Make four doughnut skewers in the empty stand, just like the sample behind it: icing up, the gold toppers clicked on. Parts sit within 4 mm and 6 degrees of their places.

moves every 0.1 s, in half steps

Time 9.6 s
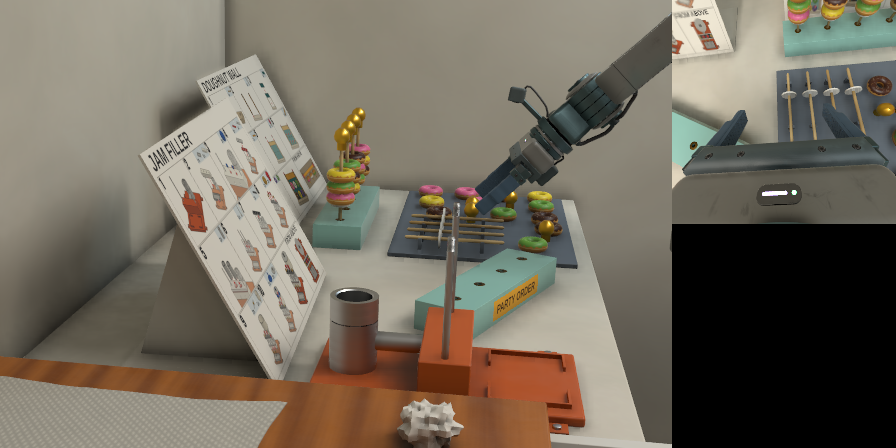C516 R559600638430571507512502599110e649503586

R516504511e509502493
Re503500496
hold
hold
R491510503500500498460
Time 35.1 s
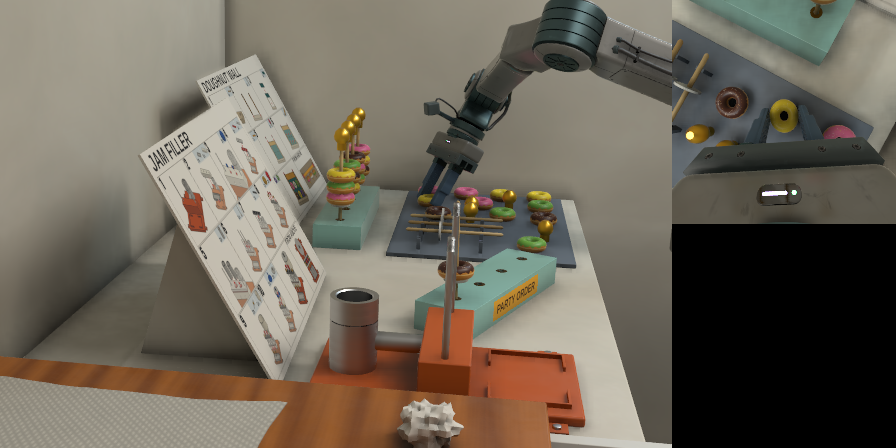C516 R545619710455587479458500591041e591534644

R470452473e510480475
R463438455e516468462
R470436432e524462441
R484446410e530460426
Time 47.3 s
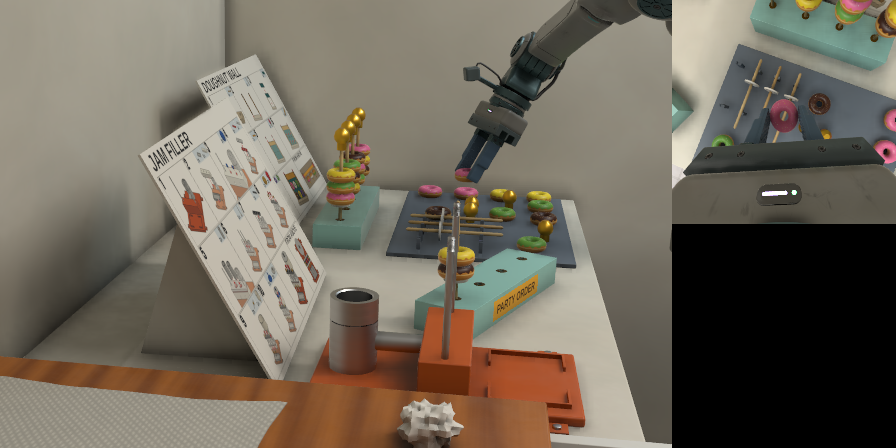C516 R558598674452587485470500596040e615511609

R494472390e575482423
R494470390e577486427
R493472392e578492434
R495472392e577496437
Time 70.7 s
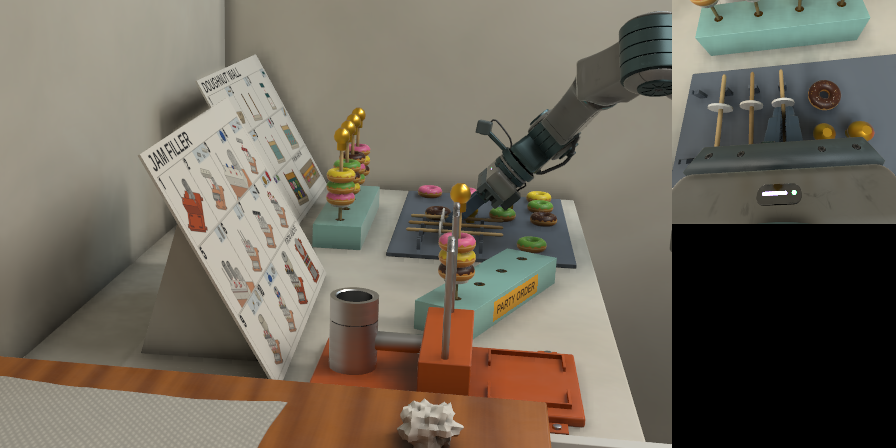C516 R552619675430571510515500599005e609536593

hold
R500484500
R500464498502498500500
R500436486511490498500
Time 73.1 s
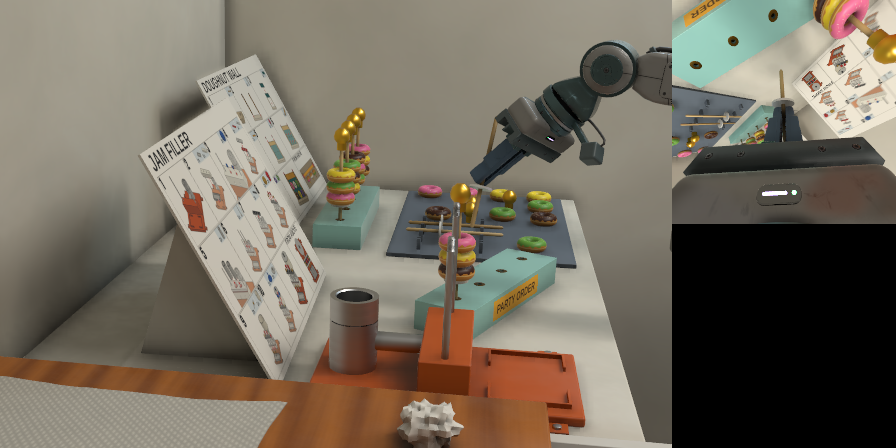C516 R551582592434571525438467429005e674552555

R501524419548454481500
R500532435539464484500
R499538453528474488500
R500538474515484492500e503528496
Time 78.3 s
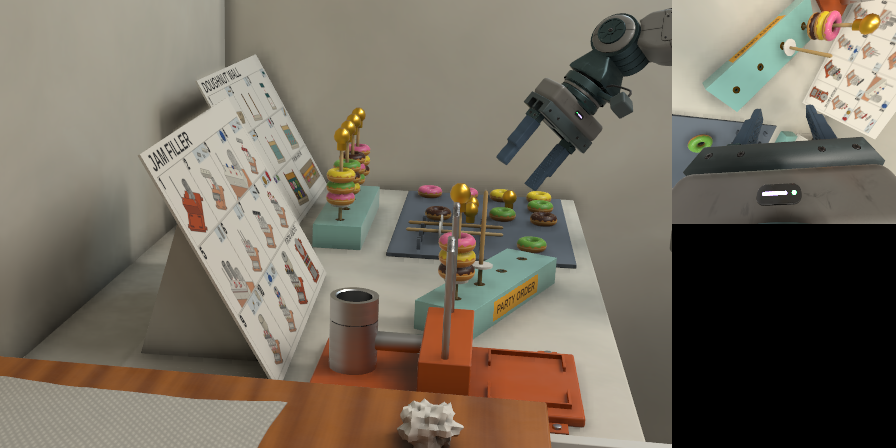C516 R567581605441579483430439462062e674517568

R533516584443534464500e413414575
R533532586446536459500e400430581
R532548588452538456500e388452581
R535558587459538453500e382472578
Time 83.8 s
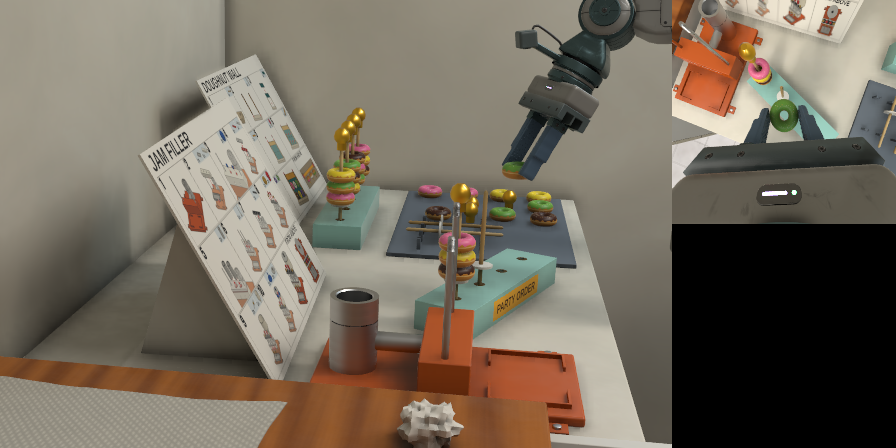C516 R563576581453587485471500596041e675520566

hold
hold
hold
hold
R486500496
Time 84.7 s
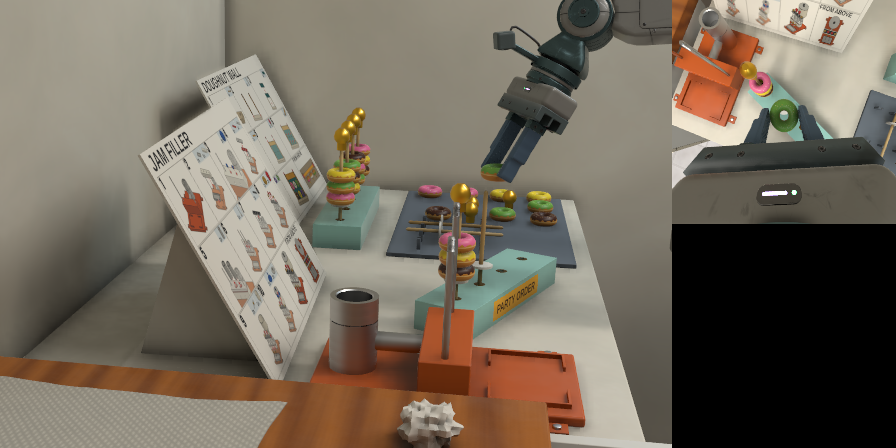C516 R556576579453587485471500596041e668521567

R471514491
R486524496500500502500e487518492
R496536499e495520491
R500552498498500502500e495522491
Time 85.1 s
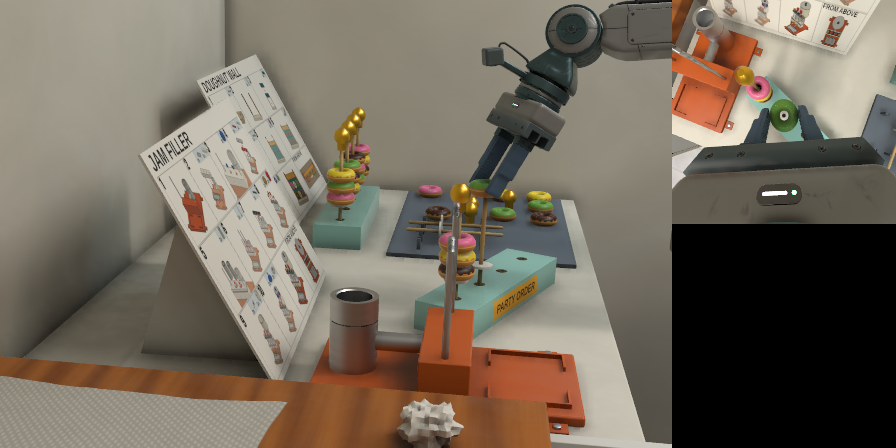C516 R552582578452586485471500596041e665524565

R500564498e493522491
R500570498496500499500e489524490
R500570498496500499500e487524490
R500564500e489524490
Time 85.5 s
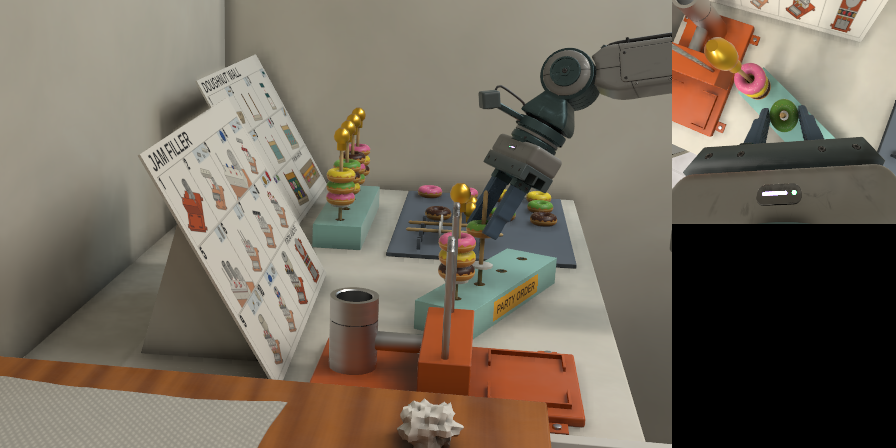C516 R552597577452586483471503596041e663529563

R500554500498500502500e491522492
R500538500e493518495
R500524500
R500514500
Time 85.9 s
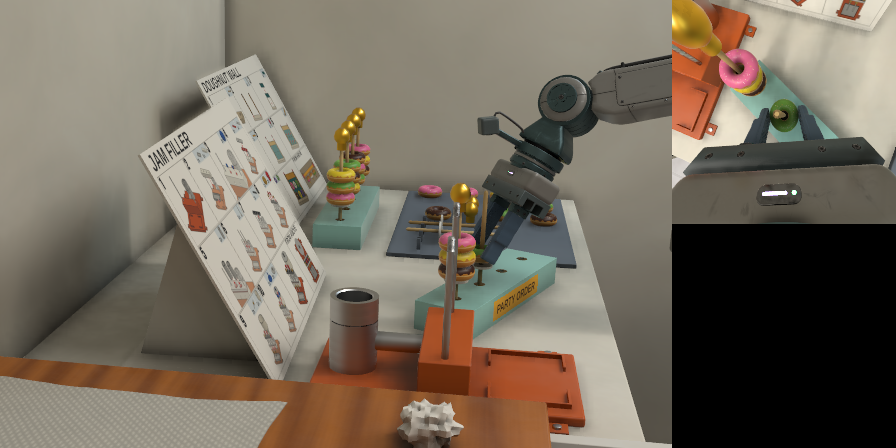C516 R552604577452586482471503596041e661533562

R500506500500500500515
hold
hold
R500500500
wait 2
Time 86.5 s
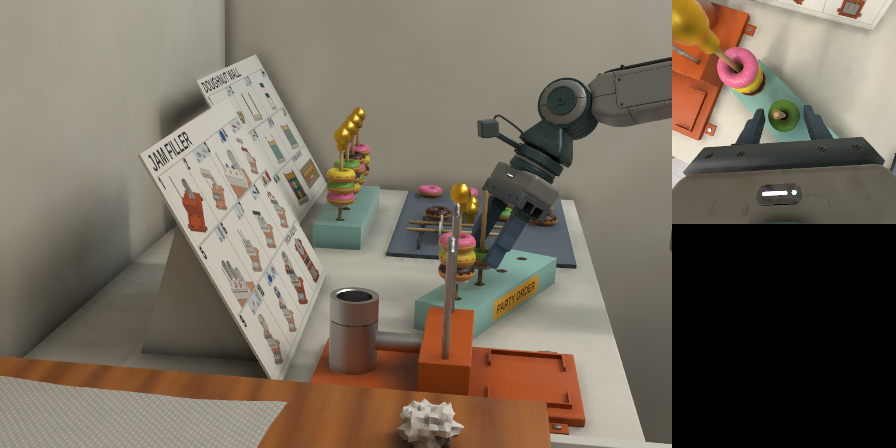C516 R552605577452586482471503596056e661533562

hold
R514488504
R529474511502500498500
R552454518504500499500e550470504
R562442530504500499500e562464508
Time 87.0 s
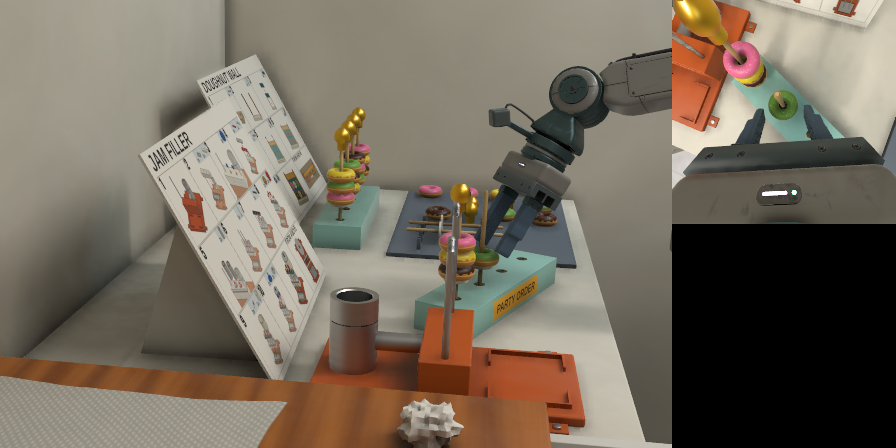C516 R557600579452586483471502596056e667529563

R556442556504504501500e550460514
R539448585502510500506e525460518
R518458604502514498500e495464519
R506468612502516498500e472468520
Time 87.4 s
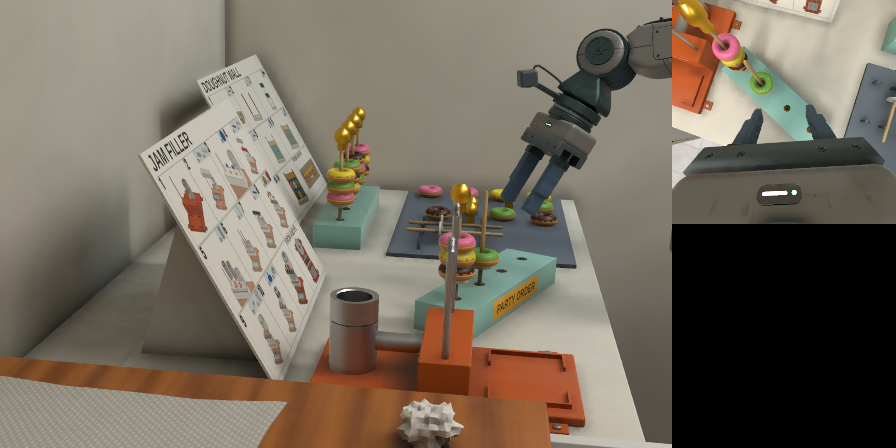C516 R566589594451586488476500597062e673521566

R500472615500516500500e460470522
R497472617500516500500e455470525
R497472617500516500500e451472529
R499474617500516498500e449472530
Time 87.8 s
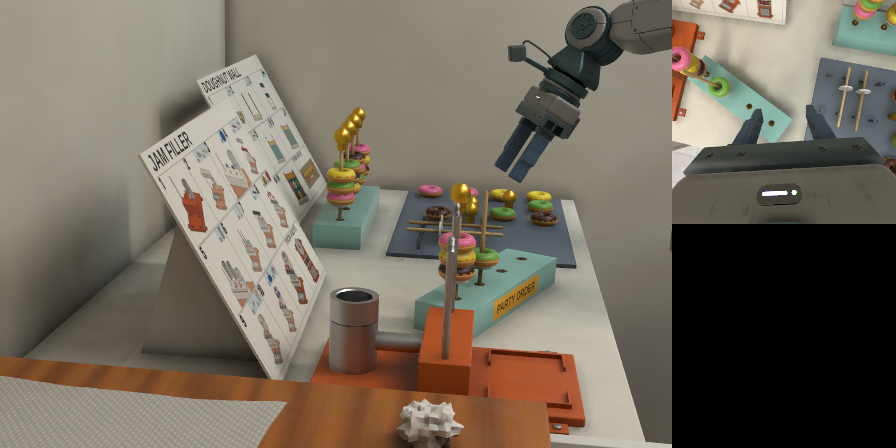C516 R566583619450586493487500599062e664514571

R499476617500516500500e444472534
R499480617502516500500e441474537
R499488617502516500500e436476542
R499492619500516500500e432478548
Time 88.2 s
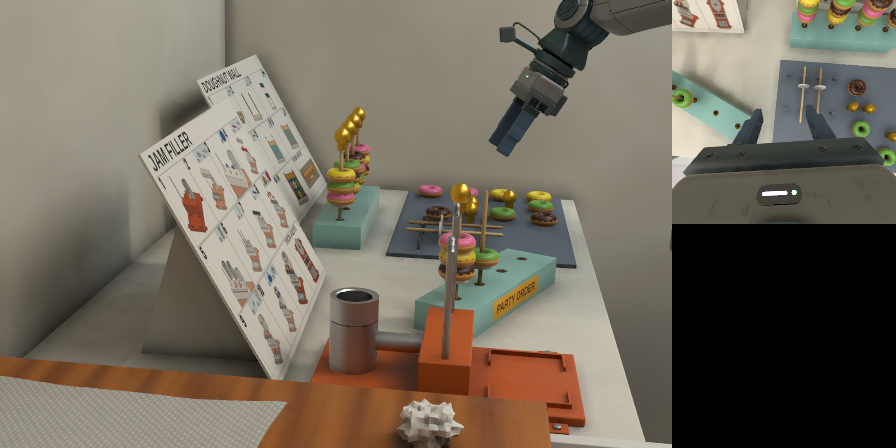C516 R565579643450587499498500600062e651509579

R499500619500516500500
R499508619500516500500
R499516617502516500500e423492561
R499522617502518500500e421500562
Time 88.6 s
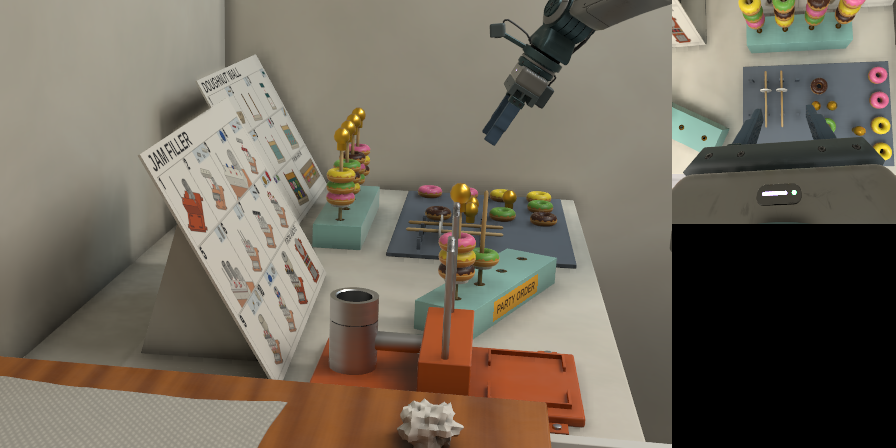C516 R565580668450586505510501600062e636505592

R500530613500516498500e420504566
R498536611500516500500e421508574
R500540611500516500500e425516577
R500540611502516500500e426522579
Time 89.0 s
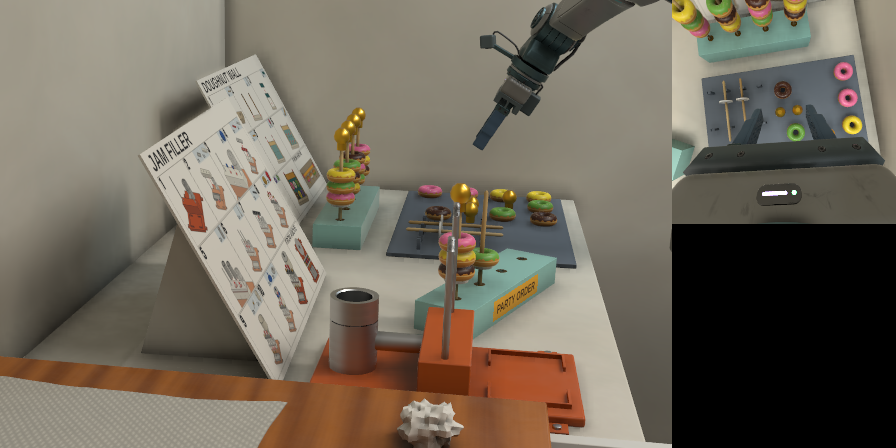C516 R565587691451587510522500598062e619507607

R500540611502514500500e430526582
R500540611500514500500e432532584
R501542609500516500500e438538585
R501544606500516500500e444540584
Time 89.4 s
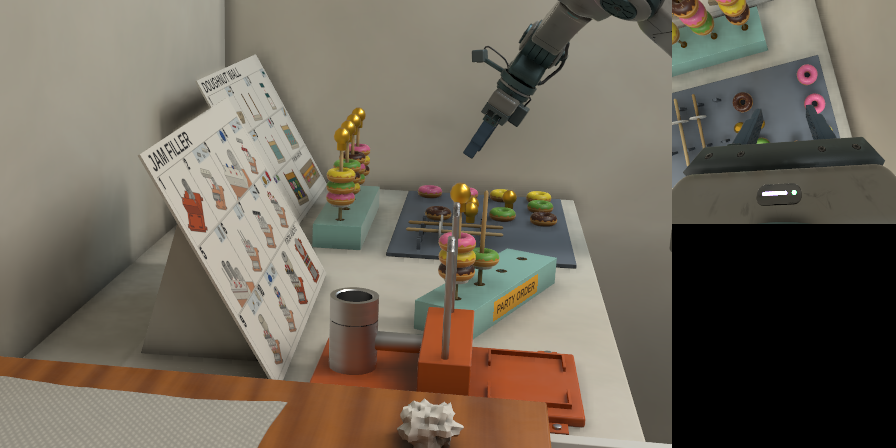C516 R565595712452587515530500595062e605513625

R502554589502512500500e451544575
R501560569502508500500e460544560
R500554538500506500500e472538536
R500540514
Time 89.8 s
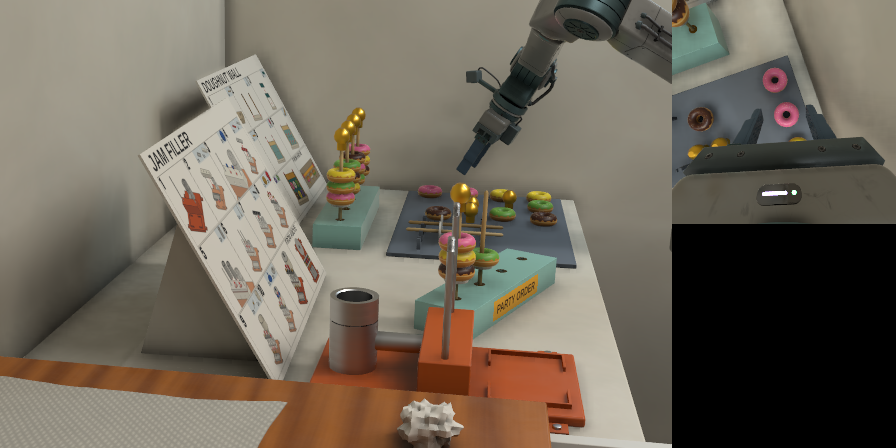C516 R565607730454587519539500592062e597522638

R500520502
R500506500
hold
hold
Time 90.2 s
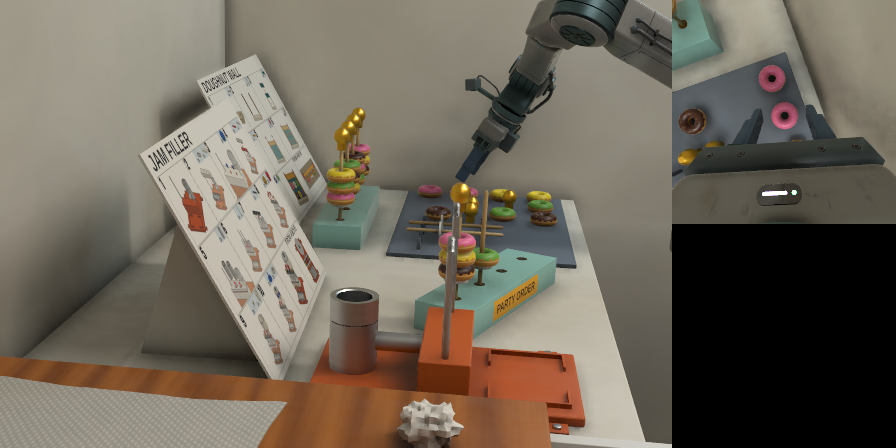C516 R564610730454587519539500592062e596523639

hold
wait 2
R500512500
R500524500
R500534500
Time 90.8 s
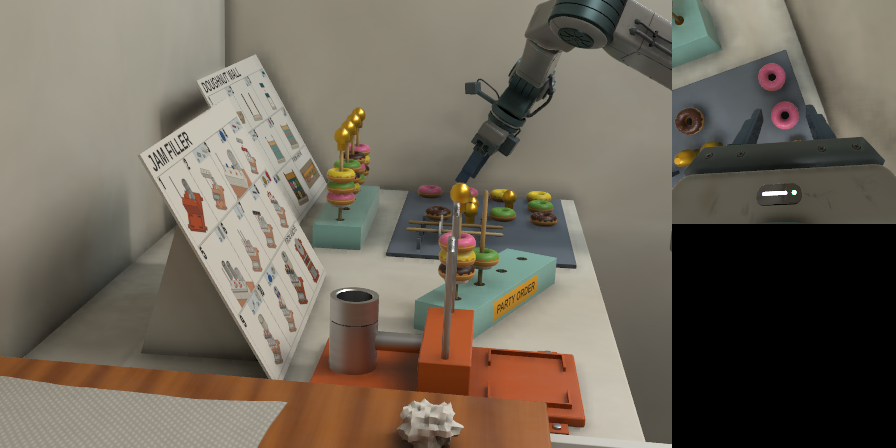C516 R564613730454587519539500592062e595525639

R500534500
R500530500
R500522500502500500500e492518501
R500514500e494512497
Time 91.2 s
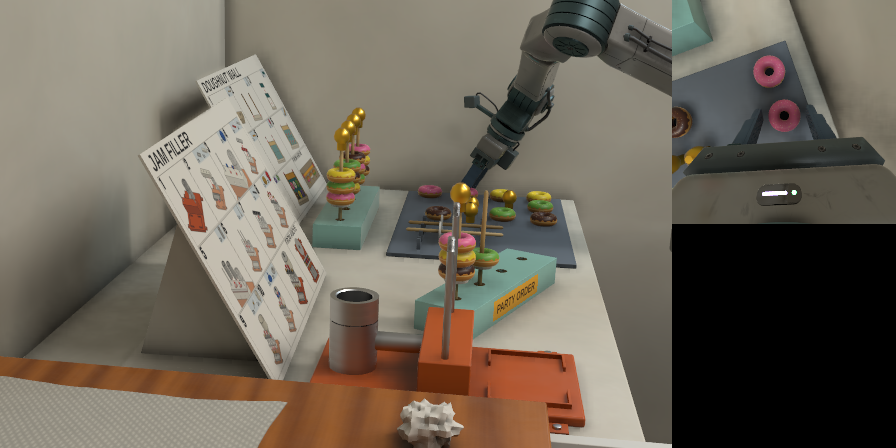C516 R564618730454587519539500592062e593528640

Re496508499
hold
hold
hold
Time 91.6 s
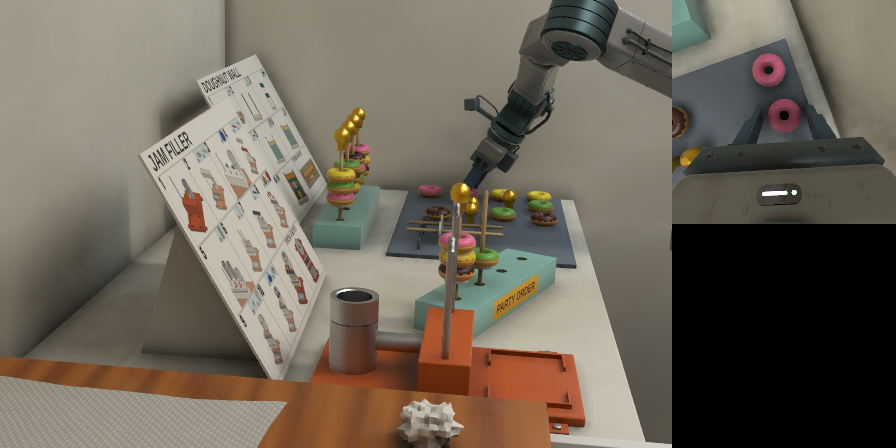C516 R564619730454586520539500592062e593529640

R500500500500500500477
hold
hold
hold
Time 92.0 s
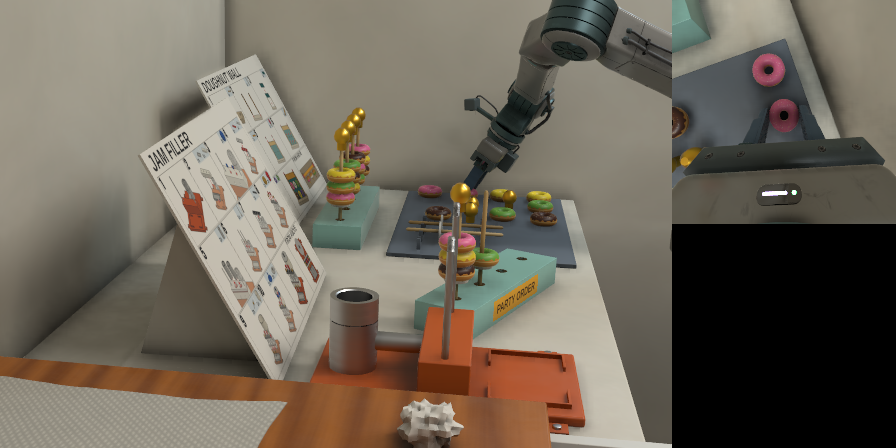C516 R564619730454586520539500592042e593529640

hold
hold
hold
R491486505
R479470507
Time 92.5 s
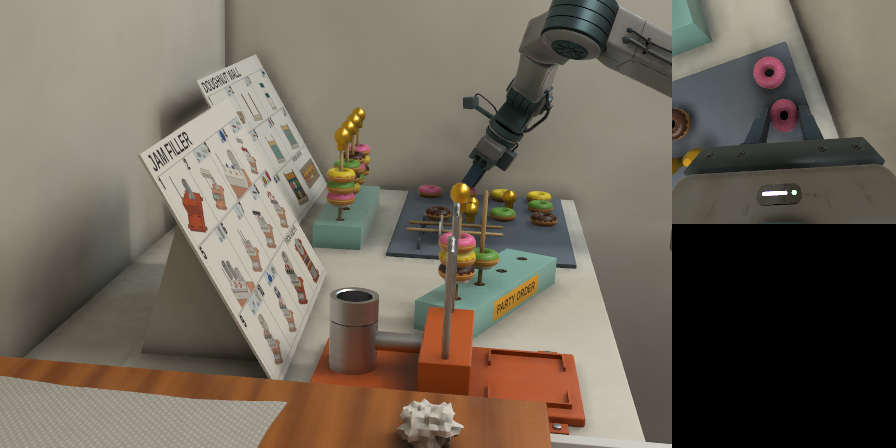C516 R563618730454586520539500592040e593529640

R464446498500498500500e514476490
R457430479500494500500e521468473
R467432442500490500500e529460448
R486448409500486500500e538458427
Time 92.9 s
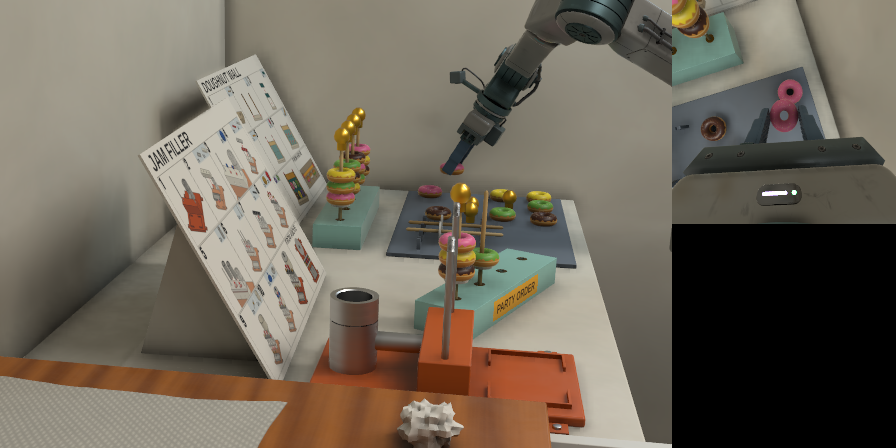C516 R556605723453587517534500594040e597522635

R500462389500486500500e546458414
R504470385500486500500e552462413
R504472385500484500500e558464416
R505474383500484500500e563466421
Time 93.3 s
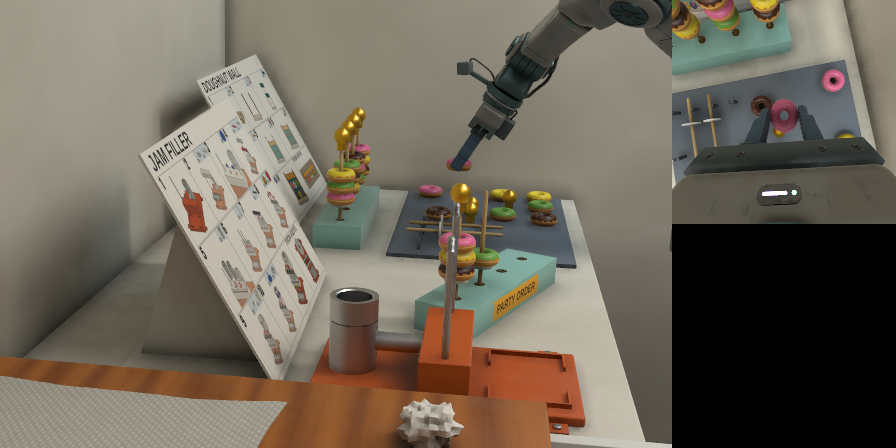C516 R557598699451587512523499597040e608514617

R505472383498484500500e567468424
R504472385498484500500e571472426
R506472386500484500500e576476429
R506472386500484500500e580480432
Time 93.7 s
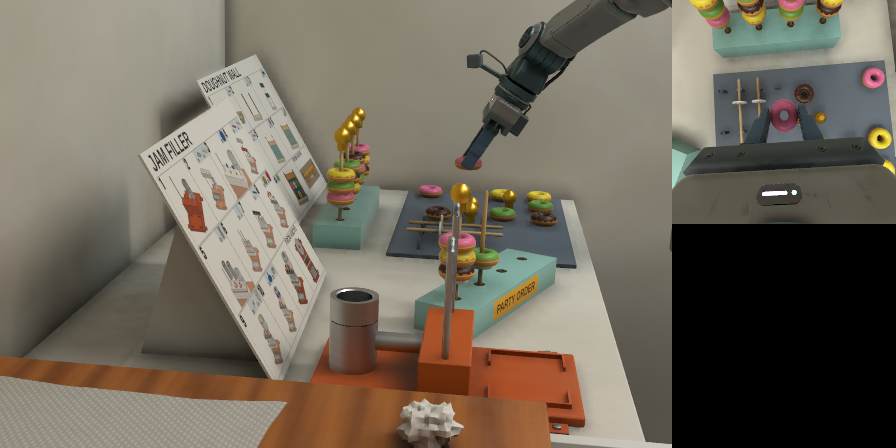C516 R558593678450586507514500599040e623508601

R507472384500484500500e581484438
R504472385498484500500e582488442
R504472385498484500500e582492446
R504472385500484500500e581498450
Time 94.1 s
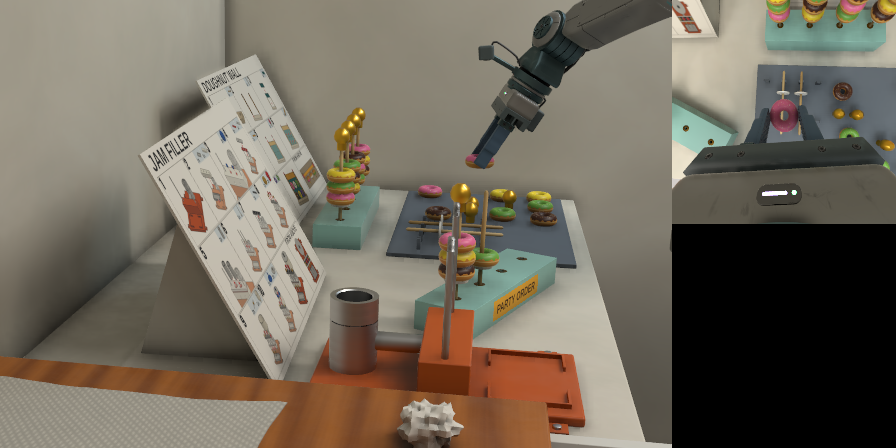C516 R560587650450587500501500600040e640506588

R505472383500484500500e582500455
R507472384500484500500e579504460
R506472386500484500500e574508465
R506472386498486500500e570510469
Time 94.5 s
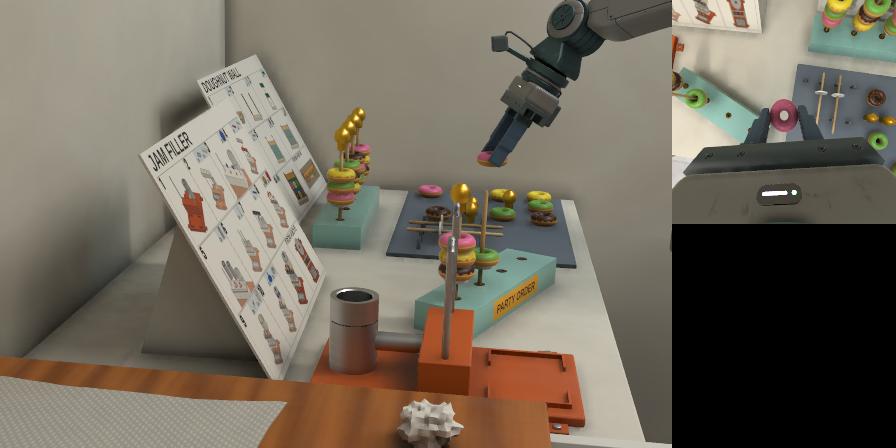C516 R561581626450587495490499599040e657506579

R505474383498484500500e563512472
R505474383500484500500
R507480384500484500500
R507484384498486500500
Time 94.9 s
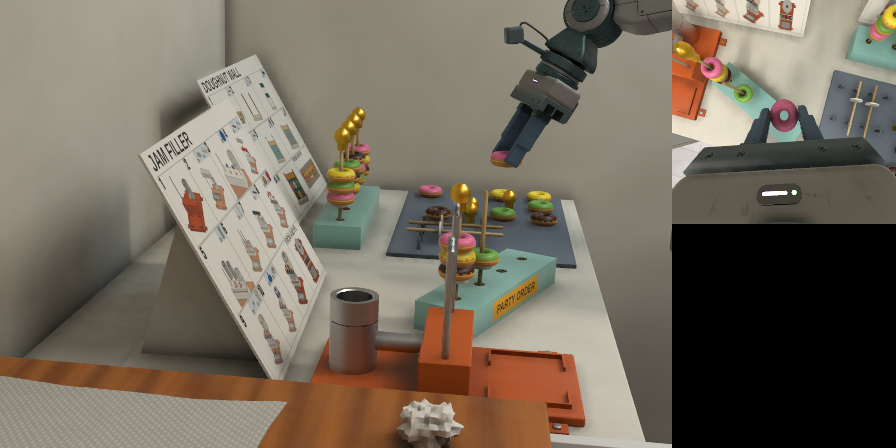C516 R563576602451587490479500598040e669509574

R506492389498486500500e538522480
R504496397500488500500
R505500422500490500500
R504500450
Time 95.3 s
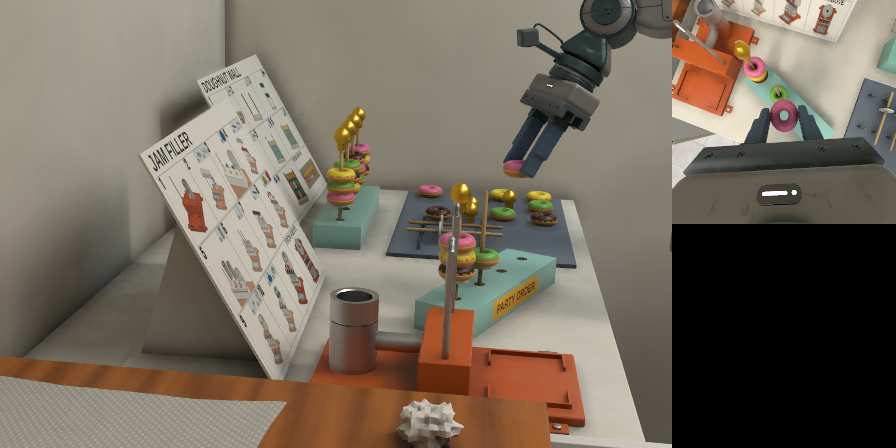C516 R564575583452587486471500596040e676514570

R501502480
R499502494500498500500
R500500500
hold
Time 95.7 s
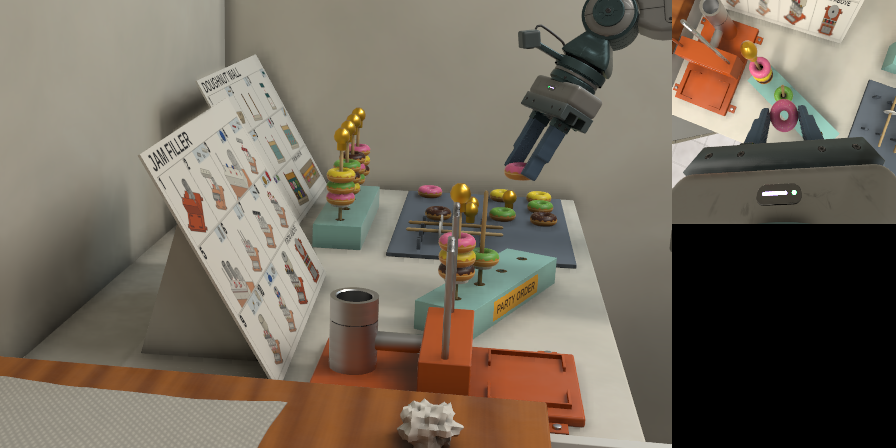C516 R564575581452587486470500596040e677514570

hold
hold
hold
R483500495
R467502491
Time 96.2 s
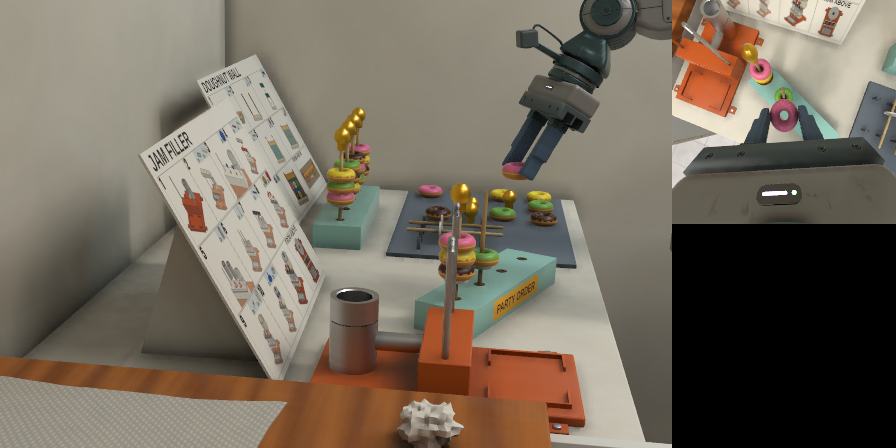C516 R563575581452587485470500595040e676514570

R453502488
R451504488e454516495
R459510489e461518494
R471520491e473516494
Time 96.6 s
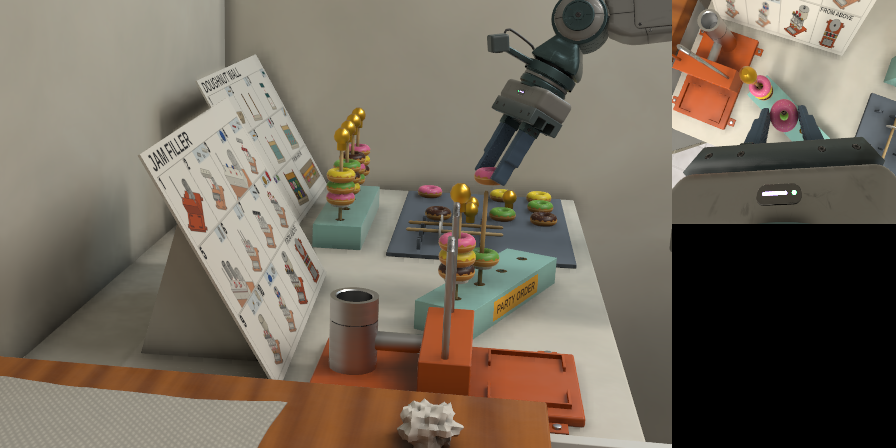C516 R553577578452587486470500596040e667517569

R487530494498500502500e485514494
R496542499
R500558500496500499500
R500568500496500499500
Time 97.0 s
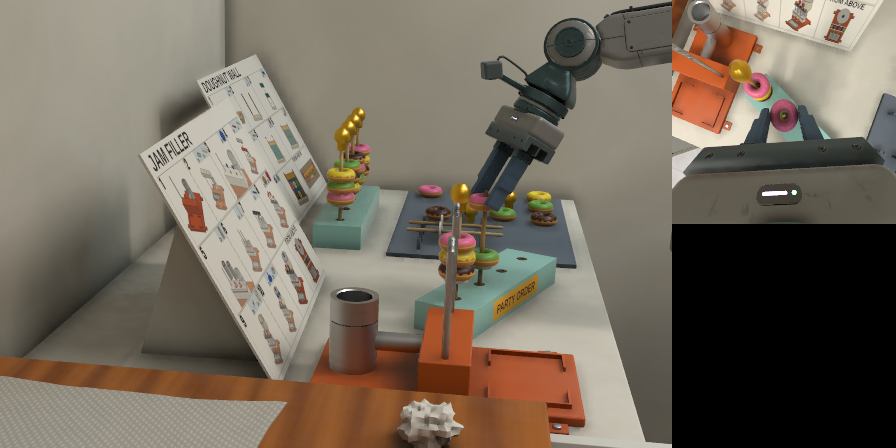C516 R552587577452586484470502596040e664520568

R500568500496500501500e487522490
R502558500e490524488
R502544500498500500500e491518492
R500528500
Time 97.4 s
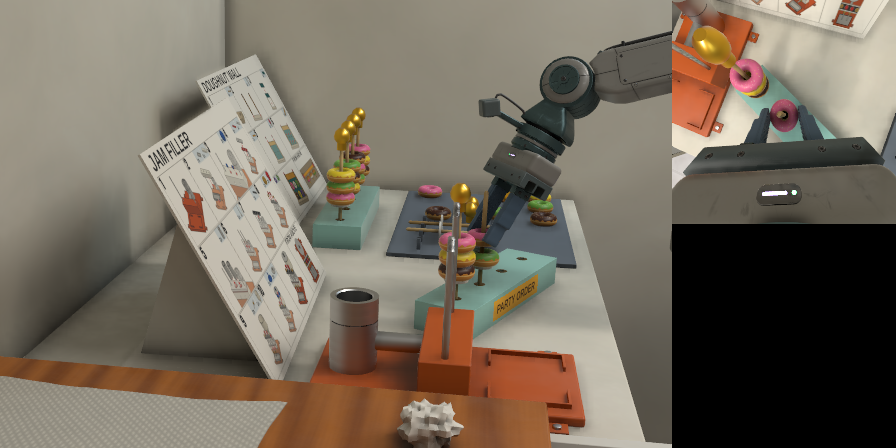C516 R552598577452586482471503596040e662524566

R500514500
R500506500500500500516
R500502500
hold
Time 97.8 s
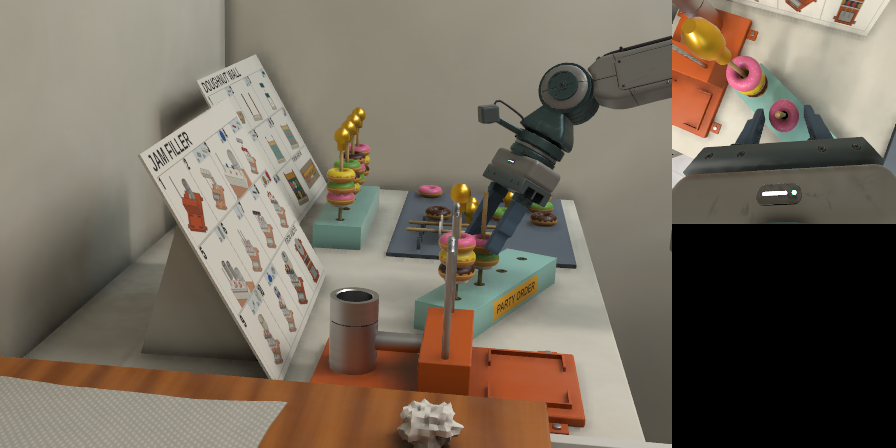C516 R552600577452586482471503596056e661525566

hold
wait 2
R510488504502500500500
R523474510
R536456526504498501500
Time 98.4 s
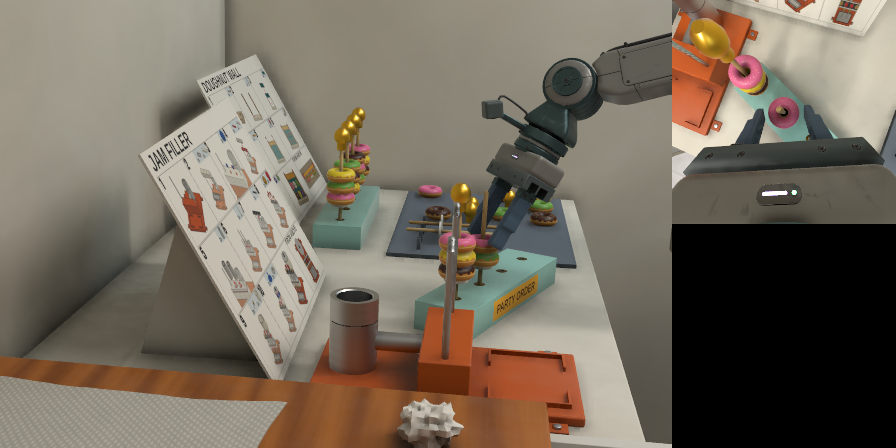C516 R553598578452586483471502596056e664523566

R543446545504496501500e538460516
R537456573504492499500e519456523
R527470594502488498500e491452533
R517480606500486498500e471448542
